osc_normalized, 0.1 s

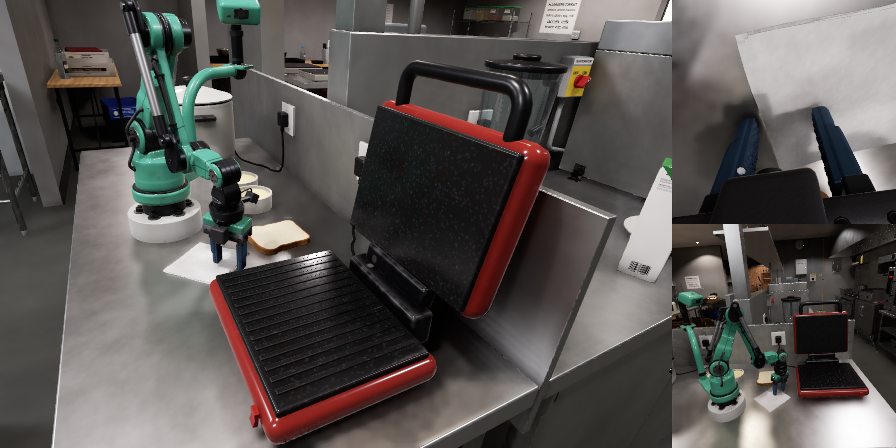R 204 -88 17, -9 10 -99, -100 -1 9, 38. Camera 558 -638 421, -24 86 -45, 95 29 5

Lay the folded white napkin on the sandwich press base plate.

[-0.010, 0.001, -0.006, 0.000, 0.000, 0.000, -0.02]
